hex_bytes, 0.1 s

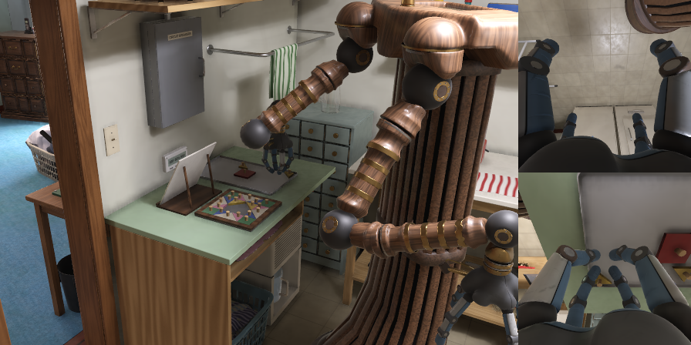R 91 890 2116, 0 100 -1, -27 1 96, 30, tips 0 -25 179, 25 0 179, 0 25 179, -25 0 179. L 539 822 956, 0 100 0, -23 0 97, 195, tips 0 110 179, 110 0 179, 0 -110 179, -110 0 179. Base. Camera 959, 0 39 92, 100 -1 0

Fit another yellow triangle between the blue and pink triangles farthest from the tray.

7068B98147FB7FE80DD80800800800800800800800800800800800800800800800800800800000800800800800800800800800800800800800800800800
